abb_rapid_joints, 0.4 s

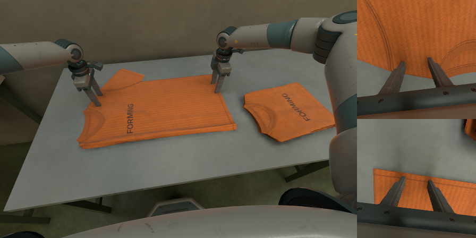R joints 93 35 -115 76 -82 68 -52, 708 -291 815, 0 0 -100, -100 -2 0, 59. L joints 92 38 -114 77 97 -68 -52, 702 315 814, 0 0 -100, -100 -2 0, 60. Torso joints 681. Base. Head -8 55. Camera 126 -10 1395, 56 -8 -82, -14 -99 0
T_ROB_R: MoveAbsJ [92.5,34.9,-115.0,75.6,-82.0,67.5,-52.3], vmax, fine, tool0;
T_ROB_R: g_MoveTo 59.1;
T_ROB_L: MoveAbsJ [91.8,37.9,-113.5,76.6,96.6,-68.4,-51.7], vmax, fine, tool0;
T_ROB_L: g_MoveTo 59.7;
Set_torso [681.4];
Set_base [0.0,0.0,0.0];
Set_head [-7.9,55.1];

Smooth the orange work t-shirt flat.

T_ROB_R: MoveAbsJ [92.3,35.1,-115.1,76.0,-82.2,67.3,-51.9], vmax, fine, tool0;
T_ROB_R: g_MoveTo 51.2;
T_ROB_L: MoveAbsJ [91.6,38.0,-113.6,77.0,96.4,-68.3,-51.4], vmax, fine, tool0;
T_ROB_L: g_MoveTo 47.7;
Set_base [0.0,0.1,0.0];
